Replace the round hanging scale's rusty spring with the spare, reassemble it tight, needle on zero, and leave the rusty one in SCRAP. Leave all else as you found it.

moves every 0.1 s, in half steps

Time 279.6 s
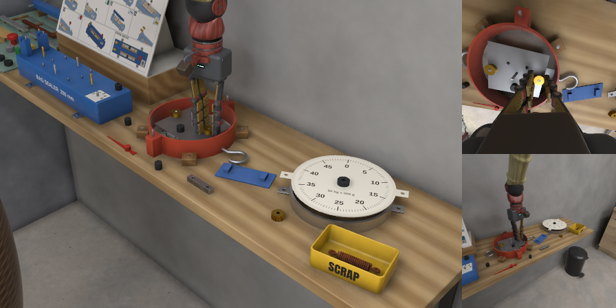C532 R488663539501600500580500440022e430520488

R493496495499616502500
R492494494500616500500
R492494494500618500500
R492494497499618502500
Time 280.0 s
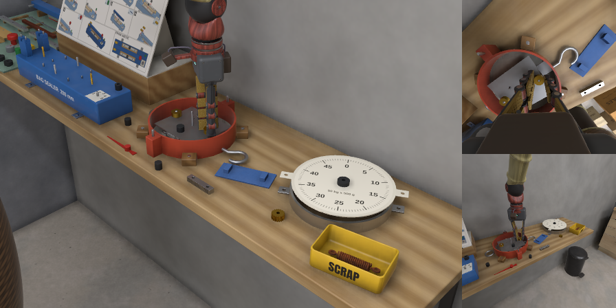C532 R488663539501600500510500401022e430520488

R492494497498616503500
R492494497499616502500
R491494499499616502500
R491494499500618500500
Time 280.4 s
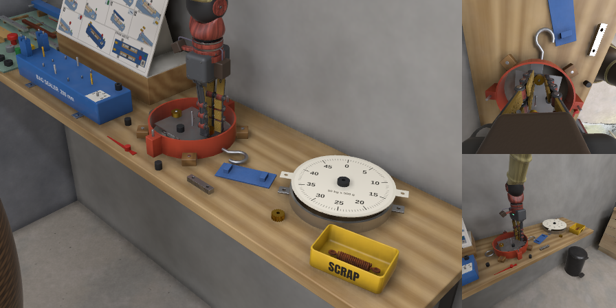C532 R488663538500600500434500425022e431520488

R493494500500618500500
R493494500499616502500
R493494500499616502500
R494494501500616500510
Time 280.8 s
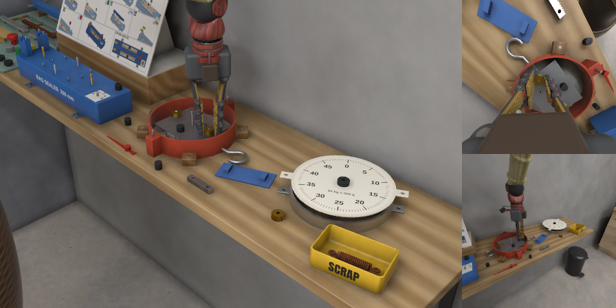C532 R488663538500600500400500498022e431520488

R494494501500618500500
R494494501500610500500
R494494501500572500500
R497496500500520500500
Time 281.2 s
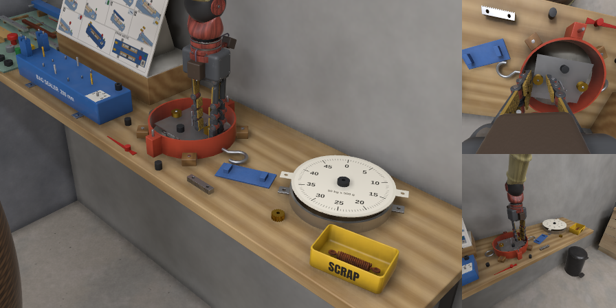C532 R487662539500600500417500556032e430520488

R500498500500458500500
R501498498500412500500
R500498497500388500500
R497496498502384501500
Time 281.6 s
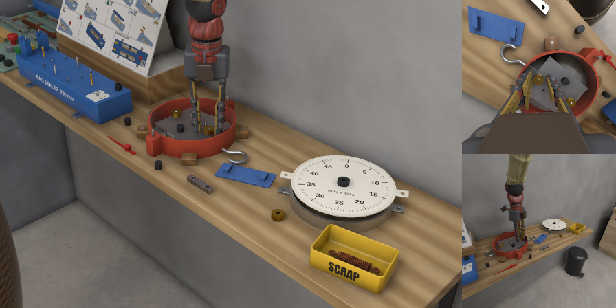C532 R488663539500600500400500499032e431520488

R497496498502384501500
R498496499500384500500
R498496499500382500500
R498496499500382500500
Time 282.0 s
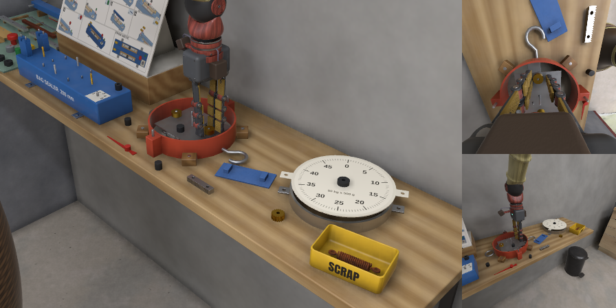C532 R487662539500600500433500426032e430520488

R498496499502384501500
R498498499502384501500
R500496497500384500500
R500496497500382500500
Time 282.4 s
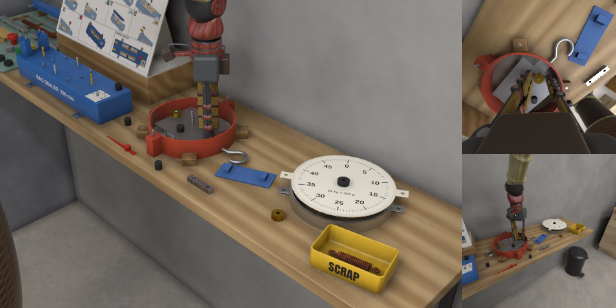C532 R488662539500600500509500400032e430520488

R498496499500382500500
R498498499500384500500
R498498499500384500500
R498496499502384501500
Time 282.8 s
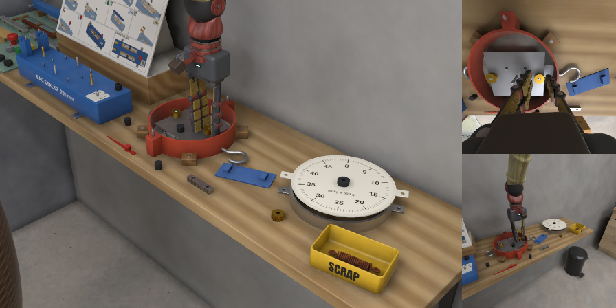C532 R487663539500600500580500440032e430520488

R498496499502384501500
R498496499500384500500
R498496499500382500500
R498496499500382500500
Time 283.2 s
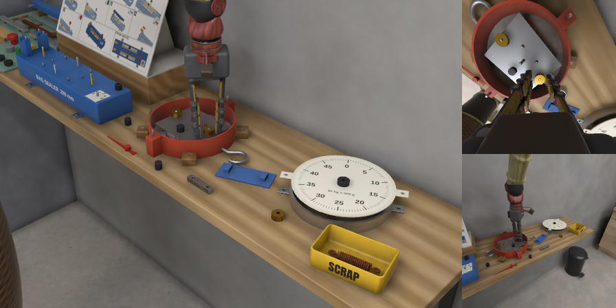C532 R487662539500600500598500518032e430520488

R498496499500384500500
R498498499500384500500
R498496499502384501500
R498496499502384501500
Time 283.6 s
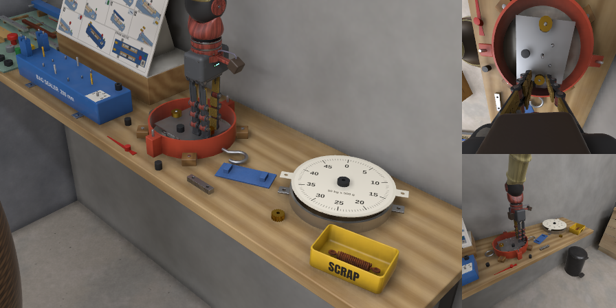C532 R488663539500600500553500585032e431520488

R498496499502384501500
R497498498500384500485
R498496499500384500500
R498496499502390501500
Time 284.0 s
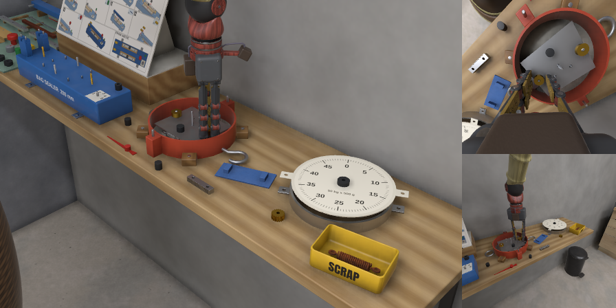C532 R487662539500600500474500597032e431520488

R498496499502428501500
hold
hold
R498496499501500498500
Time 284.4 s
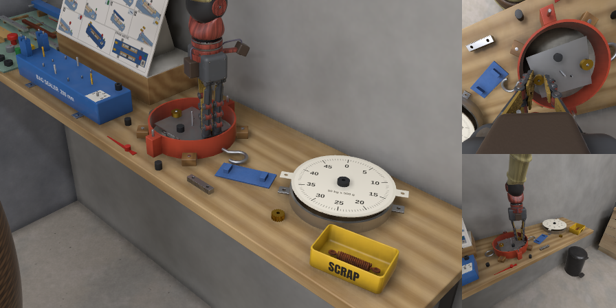C532 R487663539499600500454500589022e431520488

hold
hold
R498496499500546500500
R498496499500592500500
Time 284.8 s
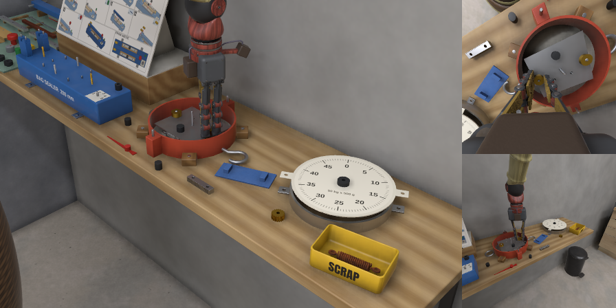C532 R487663539500600501473500596022e431520488

R498496499500616500500
R498496499498616499500
R500496497498616499500
R498496496500616500500
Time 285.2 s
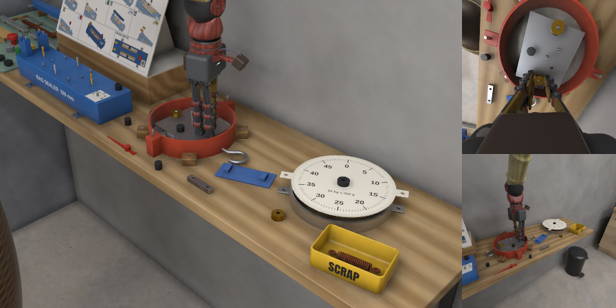C532 R488663539501600500552499585022e430520488

R498496496500618500500
R498496496500618500500
R496496495497616500500
R496496495499616502500
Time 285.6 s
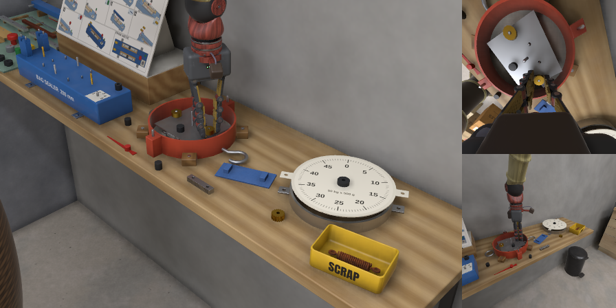C532 R488663539501600500598499519022e430520488

R495496494499618502500
R495496494500618500500
R495496494497616500500
R493494495497616500500
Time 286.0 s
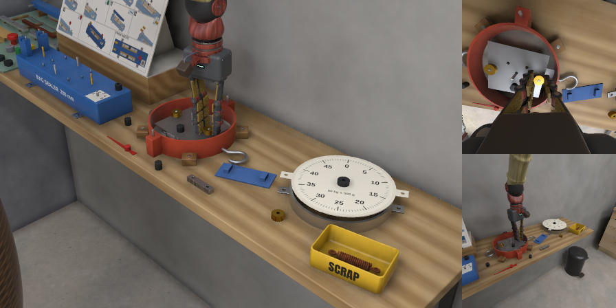C532 R488663539501600500581500441022e430520488

R492494494497618500500
R492494494499618502500
R492494494499616502500
R491494496499616502500
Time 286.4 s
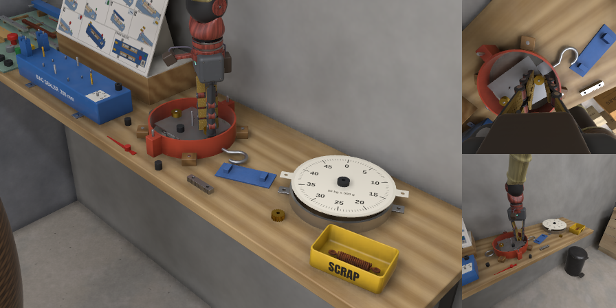C532 R488663539501600500511500401022e430520488

R492494497499616502500
R491494499499618502500
R491494499499618502500
R491494499499616502500
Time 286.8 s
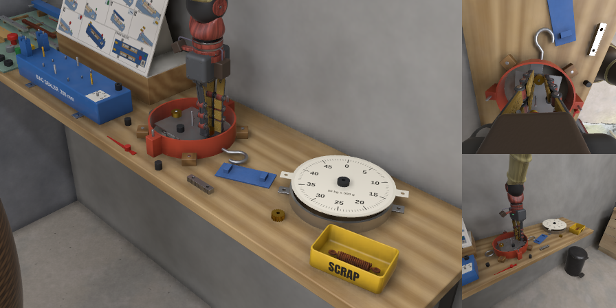C532 R488663538500600500434500425022e431520488

R493494500500616500500
R493494500500616500500
R493494500500616500500
R494494501500618500510
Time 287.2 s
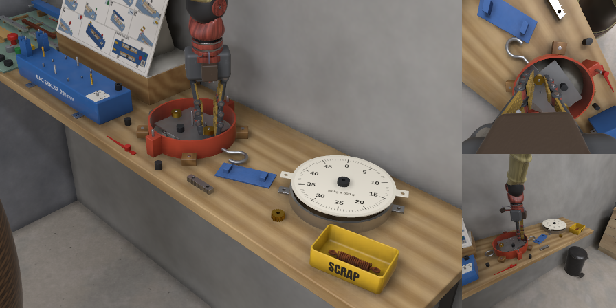C532 R488663538500600500400500497022e431520488

R494494501500618500500
R494494501500610500500
R494494501500570500500
R497498500500520500500
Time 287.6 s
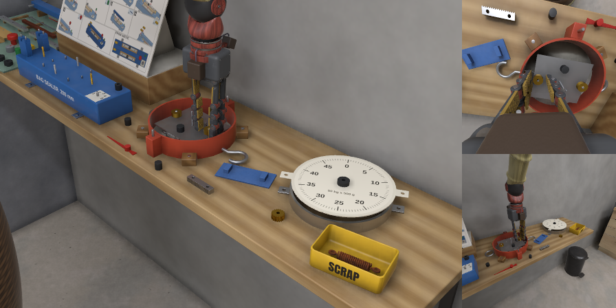C532 R487662539500600500417500556032e430520488

R500498500500458500500
R501498498500412500500
R500496497502388501500
R497496498502384501500
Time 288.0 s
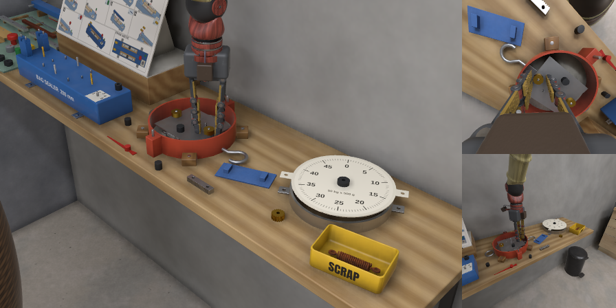C532 R487663539499600500400499499032e431520488

R497496498502384501500
R498496499500384500500
R498496499500384500500
R498496499500384500500
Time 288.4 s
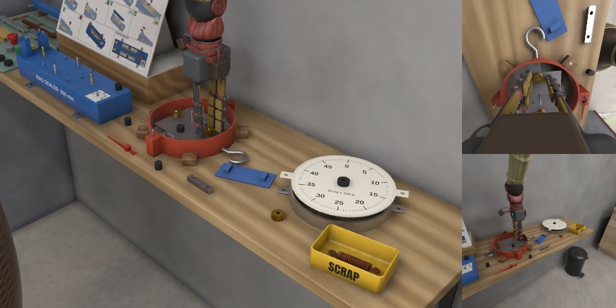C532 R487662539500600500433500426032e431520488

R498496499502384501500
R498498499502384501500
R500496497502384501500
R500496497500384500500
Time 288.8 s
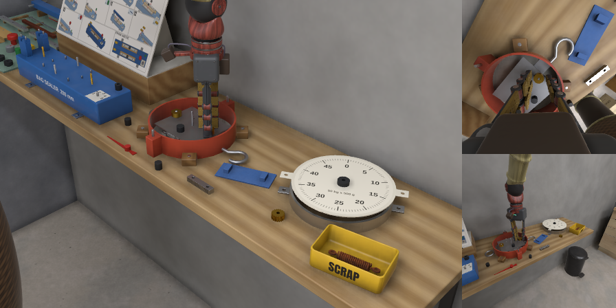C532 R487662539500600500509500400032e431520488

R498496499500384500500
R497498500500384500500
R498498499502384501500
R498496499502384501500
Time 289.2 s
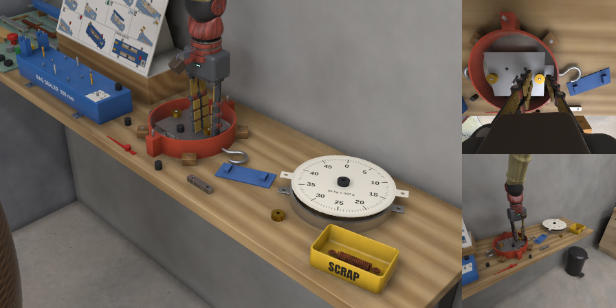C532 R487663539500600500579500439032e431520488

R500496497500384500500
R498496499500384500500
R498496499500384500500
R498496499502382501485
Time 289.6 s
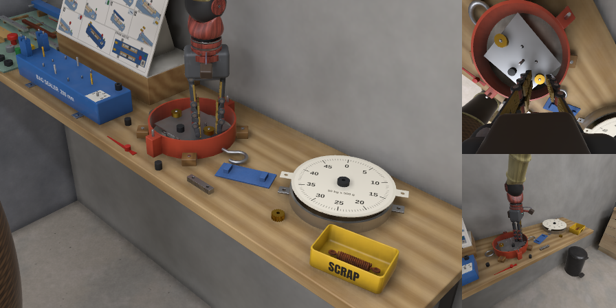C532 R488662539500600500599500517032e430520488

R498496499502382501500
R498498499502392501500
R498496499500430500500
hold
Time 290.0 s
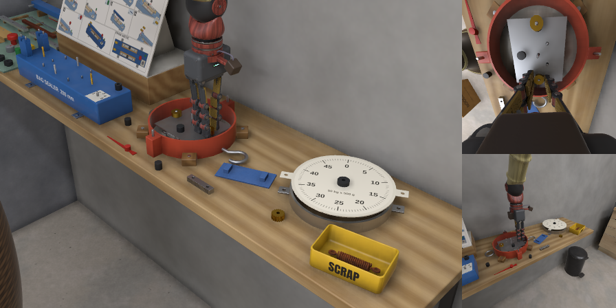C532 R488663539500600500570500571023e431520488

R495496497500496500500
hold
hold
hold
R495496497500546500500
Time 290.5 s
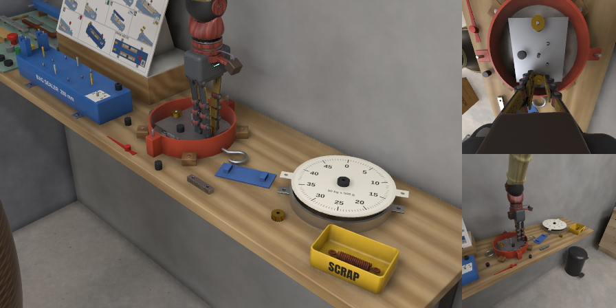C532 R488663539500600500570500571022e430520488

R495496497500592500500
R495496497500616500500
R495496497500620500500
R495496497497620500500
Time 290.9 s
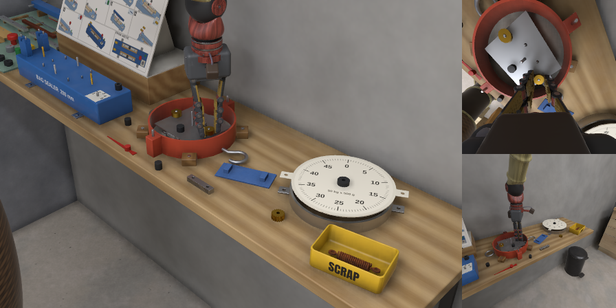C532 R488663539501600501600499509022e430520488

R495496497497620500500
R494496498499620502500
R494496498500616500500
R494496498500598500500
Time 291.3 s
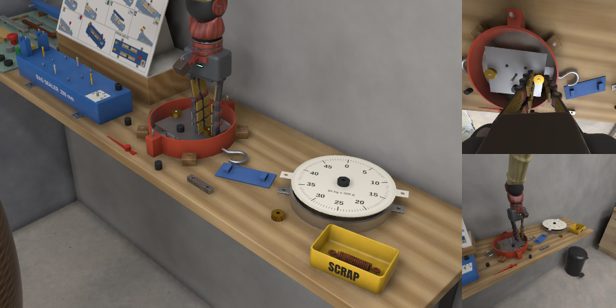C532 R488663539500600500574500433022e431520488

R494496498500578500500
R494496498500568500500
R494496498500566500500
R494496498500564500500
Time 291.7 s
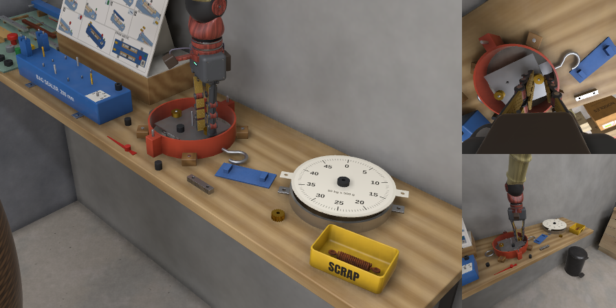C532 R488663539500600500532500405022e430520488

R494496498500564500500
R494496498500564500500
R494496498499564502500
R496496499499566502500
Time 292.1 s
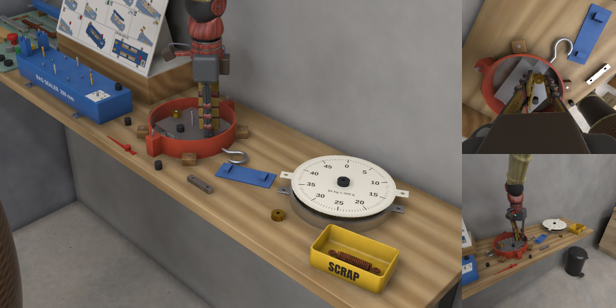C532 R488663539500600500489500401022e430520488

R497496498500564500500
R497496498500548500500
R497496498500532500500
R498496499500498500500
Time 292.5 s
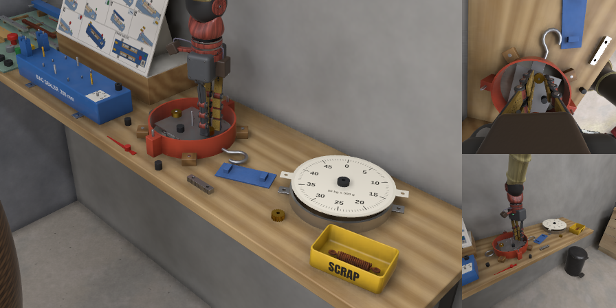C532 R488663539500600500457500410022e431520488

hold
hold
hold
hold
R500496497500500500510
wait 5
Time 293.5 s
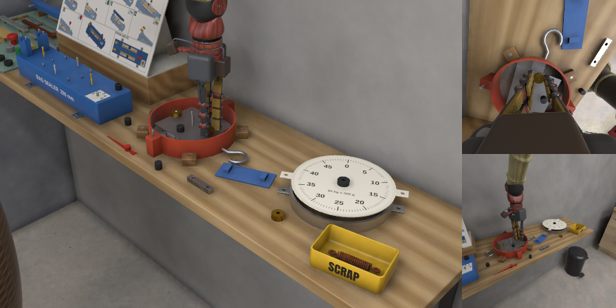C532 R488663539500600500462500408022e431520488

hold
hold
hold
hold
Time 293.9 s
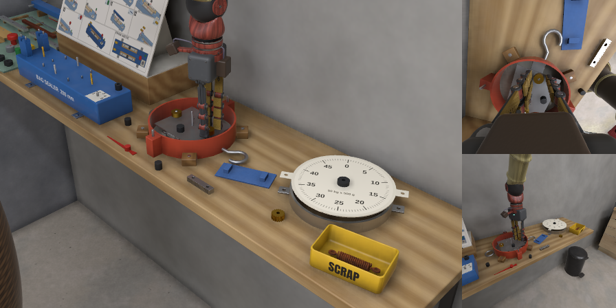C532 R488662539500600500462500408032e431520488

hold
hold
R497480500
R500462497
R506446485501496498500
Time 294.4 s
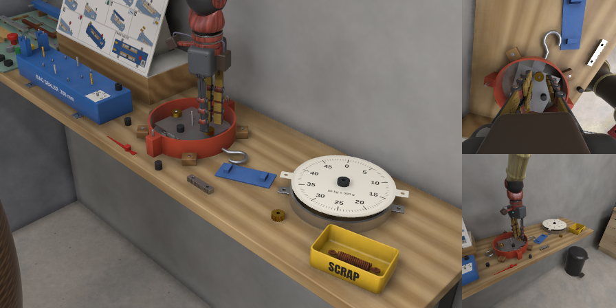C532 R488658539500600500462500408032e430518487

R514446463500492500500
R529454437500482500500
R542470415499472502500
R550486403499466502500
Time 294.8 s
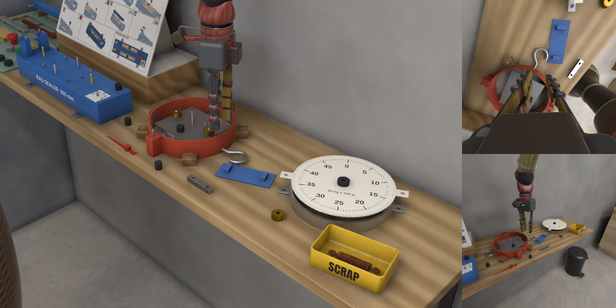C532 R495650525500600500476500403032e430512479

R552494402500464500500
R550498401500464500500
R547498401500464500500
R549496402498464499500
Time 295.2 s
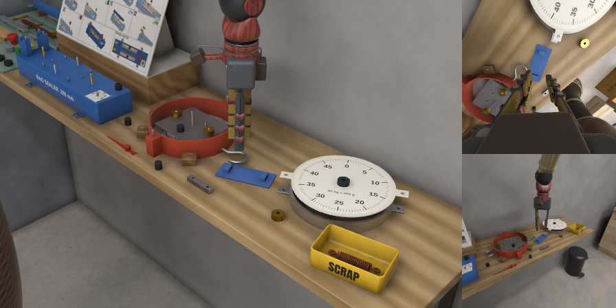C532 R505651505499600501502501400032e436511469

R549496402498462499500
R549496402498462499500
R547500401500464500500
R545510407498466499500
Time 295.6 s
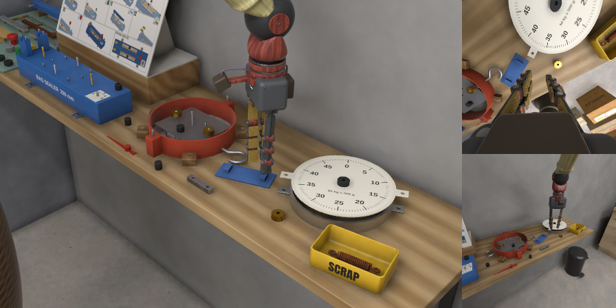C532 R516651484499600501527501404032e441511458

R541524417498468499500
R528540439498476499500
R516546463498486499500
R506540485
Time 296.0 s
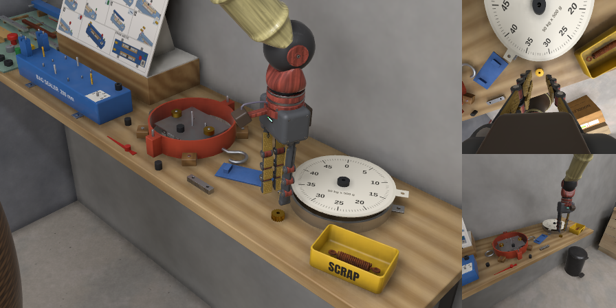C532 R522660473499600500541500409032e448517453

R498526496
R496510499501500498500
hold
hold
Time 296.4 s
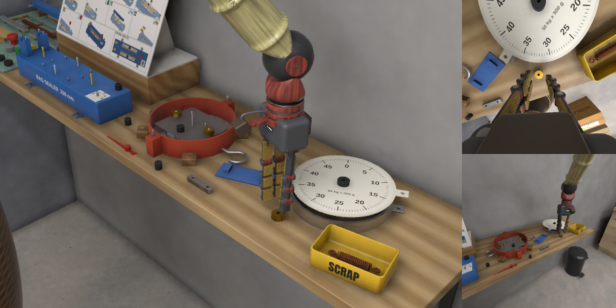C532 R522662473500600500542500409032e449520452

hold
R497508500
R497520500
R498526499
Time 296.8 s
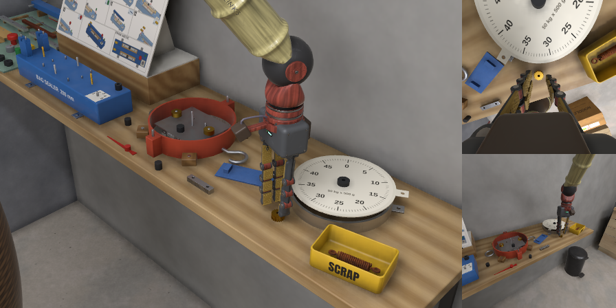C532 R522666473500600500542500409032e450521453

R498520499
R498514499
R496512499
hold
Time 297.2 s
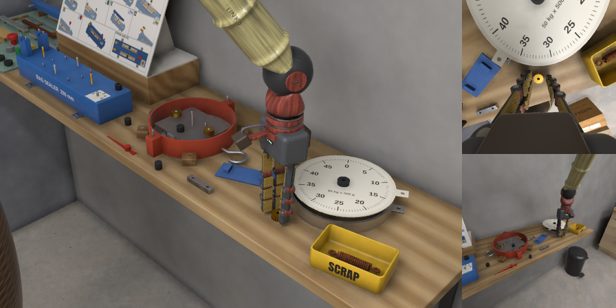C532 R522669473500600500542500409032e451524453

hold
hold
R497496500500500500485
hold
hold
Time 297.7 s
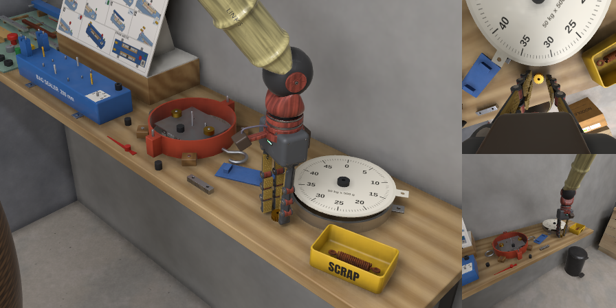C532 R522669473500600500542500409032e452524453

hold
R497496498
hold
hold
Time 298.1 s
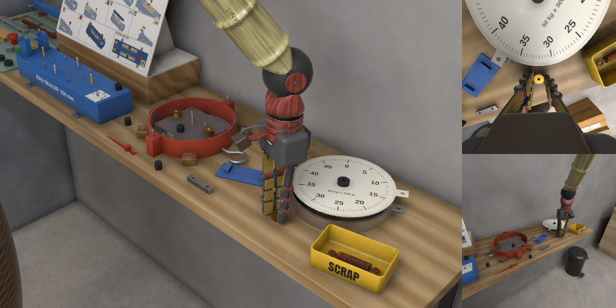C532 R522669473500600500542500409023e452524453

hold
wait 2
R497478500
R496458502
R493428510500496500500
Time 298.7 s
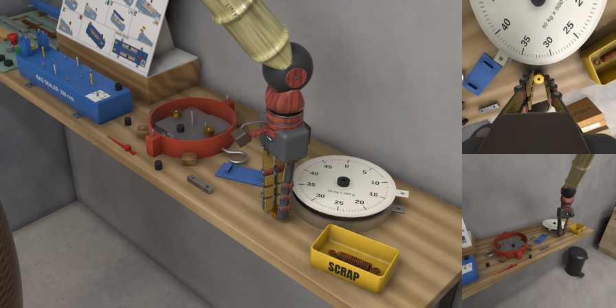C532 R522666473500600500542500409023e450522453

R485414521500492500500
R473416545500486500500
R457436568500480500500
R448462585499478502500
